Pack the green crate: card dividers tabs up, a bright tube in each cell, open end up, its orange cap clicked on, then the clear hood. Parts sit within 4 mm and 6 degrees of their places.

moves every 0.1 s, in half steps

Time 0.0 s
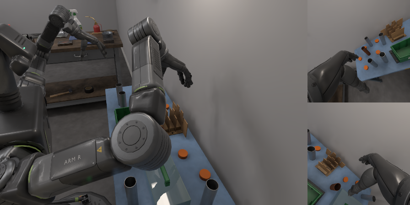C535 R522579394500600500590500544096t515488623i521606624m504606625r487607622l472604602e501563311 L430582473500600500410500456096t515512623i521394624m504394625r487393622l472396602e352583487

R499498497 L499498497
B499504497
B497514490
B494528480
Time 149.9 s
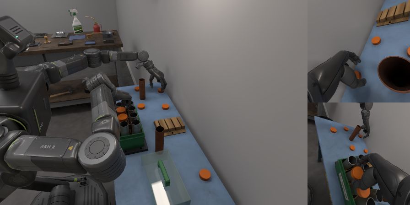C535 R468626420500600501555499584047t515516624i524577625m507578625r490543555l478542551e475588322 L513649510501600500410501543057t515489624i524418625m506417625r490460566l479461560e415597510

hold
R499470497
R506444492500502500500
R532430476500512500500r500499501l500500501
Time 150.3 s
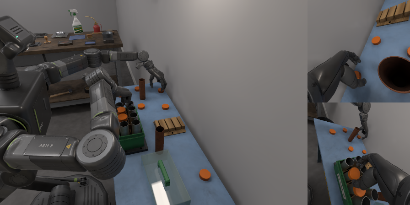C535 R469620419500600501555499583047t515516624i524577625m506578625r490543556l478542551e475585322 L513649510501600500410501543057t515489624i524418625m506417625r490460566l479461560e415597510

R560440456500524500500t500498500i500503500m500502500r500498504l500499504
R583464440500534500500t500495500i500506500m500505500l500499503
R593490432500538500500r500499506l501498505
R599508430500540500500l501500503
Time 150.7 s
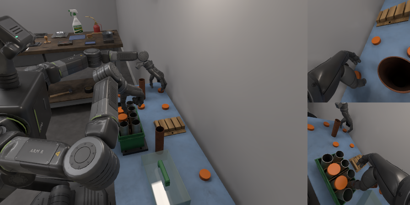C535 R486614407500600501573499568056t515512624i524582625m507582625r490541562l478540556e472583313 L513649510501600500410501543057t515489624i524418625m506417625r490460566l479461560e415597510

R596516431500538500500r500500504l500500503
R593518432500538500500l500500502
R594518430498540499500r500500502
R596518431498540499500
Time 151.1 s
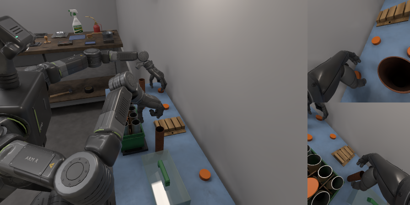C535 R505618394500600501589500546057t515511624i524583625m507583625r490541565l478540558e470586305 L513649510501600500410501543057t515489624i524418625m506417625r490460566l479461560e415597510

R596518431498540499500l501500501
R596518431500538500500r500499501
R596518431501538498500l501499501
R595518433499538497500
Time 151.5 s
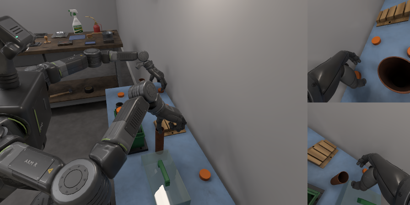C535 R524622380500600501598500521057t515511624i524583625m507583625r490540566l479539560e469588302 L513649510501600500410501543057t515489624i524418625m506417625r490460566l479461560e415597510

R593518434498540499500
R593518434498540499500
R593522434501538498500
R592534436501536498500
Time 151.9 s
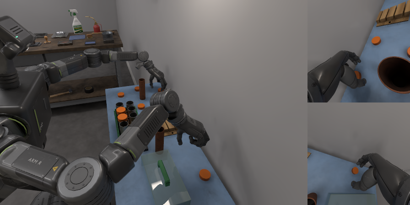C535 R541626368500600501600500497057t515511624i524583625m507583625r490540566l479539560e470590305 L513649510501600500410501543057t515489624i524418625m506417625r490460566l479461560e415597510

R585548441498534499500
R569570451498528499500
R552586463499522497500
R531584477501514498500
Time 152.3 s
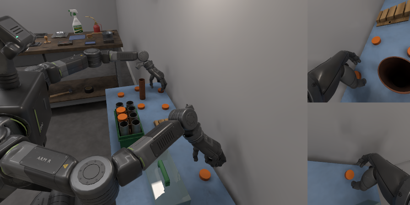C535 R556639358500600500597500477057t515511624i524583625m507583625r490540566l479539560e472595310 L513649510501600500410501543057t515489624i524418625m506417625r490460566l479461560e415597510

R514570489
R502540496
hold
R497498501
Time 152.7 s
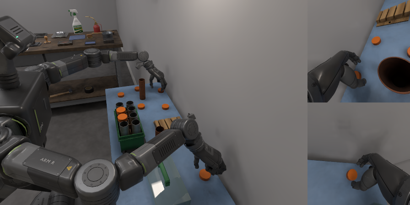C535 R558649357500600500597500475057t515511624i524583625m507583625r490540566l479539560e473599311 L513649510501600500410501543057t515489624i524418625m506417625r490460566l479461560e415597510

hold
hold
R498518499
R498538499498502499500t500503500i500497500m500497500
R498550499t500509500i500492500m500491500
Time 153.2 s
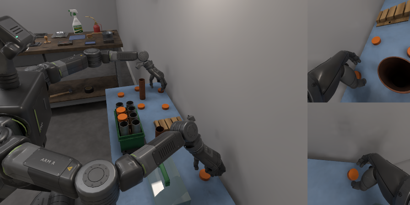C535 R558653357500600500597500474056t515511624i524582625m507582625r490540566l479539560e473601311 L513649510501600500410501543057t515489624i524418625m506417625r490460566l479461560e415597510

R498542499t500502500i500499500m500498500
R496526498t500506500i500498500m500498500r500500499l500500499
R496510498t500501500i500497500m500497500r500501500l500501500
R498498499t500504500i500495500m500495500r500500501l500501500
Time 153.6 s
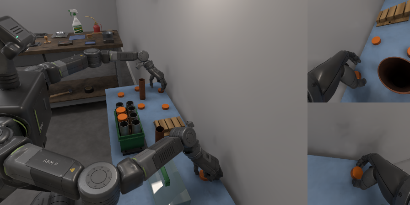C535 R558659357500600500597500474045t515518624i524577626m507577625r490540566l479539559e473604312 L513649510501600500410501543057t515489624i524418625m506417625r490460566l479461560e415597510

Rt500504500i500495500m500495500r500500501l500500501
Rt500504500i500496500
Rt500502500i500499500r500500499
Rt501507499i499498500m500497499r500500498l501500498
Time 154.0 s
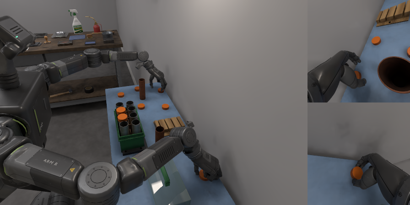C535 R558659357500600500597500474040t515518625i524573626m506573626r490540566l478539560e473604312 L513649510501600500410501543057t515489624i524418625m506417625r490460566l479461560e415597510

R498484499t501511498i499496499m500495498r500500497
R498456499t501511498i499495499r500500497l501500497
R496420500t501512498i500493499m500493498r500500497
R491394505500496500500r500500497l501500497
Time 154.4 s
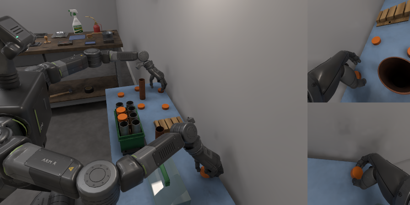C535 R558651357500600499597500474038t515520624i524573625m507573625r490540563l479539557e473600311 L513649510501600500410501543057t515489624i524418625m506417625r490460566l479461560e415597510

R477386515500490500500r500500497
R462388528500484500500r500500497l500500498
R441408542500478500500r500501497l500500498
R425428557500470500500
